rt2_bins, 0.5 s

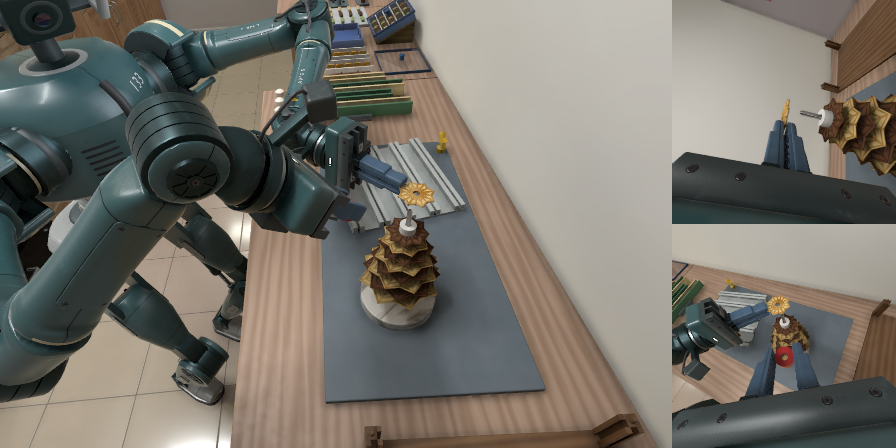R 581 -93 334, 36 62 -70, 87 -49 1, 23. L 610 35 271, 96 -27 -5, -6 -3 -100, 3. Base. Camera 701 -381 635, -29 62 -73, 92 39 -4

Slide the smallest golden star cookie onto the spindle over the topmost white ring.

0 128 128 128 128 128 128 208 127 117 121 131 120 125 241 128 128 128
